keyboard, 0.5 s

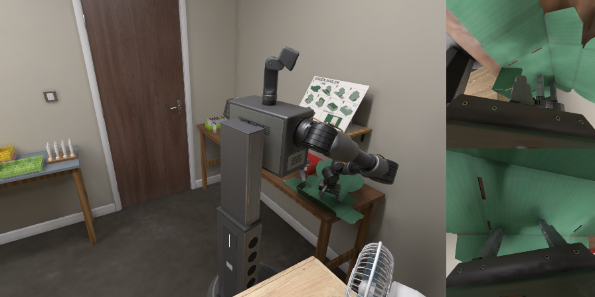R 621 910 1311, 23 91 33, -82 0 57, 76. L 492 847 1412, 23 90 -37, 95 -28 -9, 0. Base. Camera 928, 0 41 91, 100 1 0

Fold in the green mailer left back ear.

L> d3 r9 w48 i7 q5 l10
